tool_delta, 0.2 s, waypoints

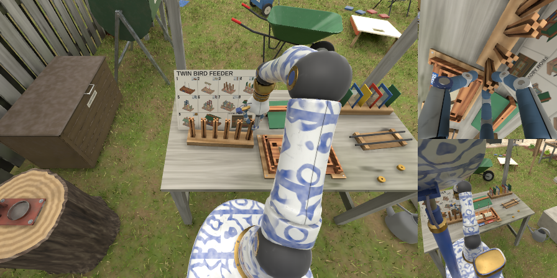R 195 632 549, 0 100 1, 6 -1 100, 27, tips 0 -28 147, 17 7 147, -16 6 146. Base. Head 0 54. Camera 1593, 0 81 59, 100 0 0

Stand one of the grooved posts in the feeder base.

R500499467500500500485t500499500i492499497m509499497 B500500500 E500500
